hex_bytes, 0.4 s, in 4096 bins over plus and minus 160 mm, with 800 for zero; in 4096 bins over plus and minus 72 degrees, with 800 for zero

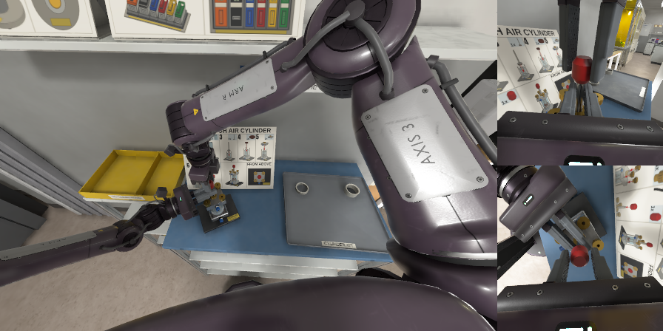R -133 472 319, 1 100 0, 9 0 100, 34. L -130 514 320, 86 4 51, 51 0 -86, 11. Base. Camera 703, 0 76 65, 100 0 0

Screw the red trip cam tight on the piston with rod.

8008007F87F68002D3FFF800800800800800800FFF800800800
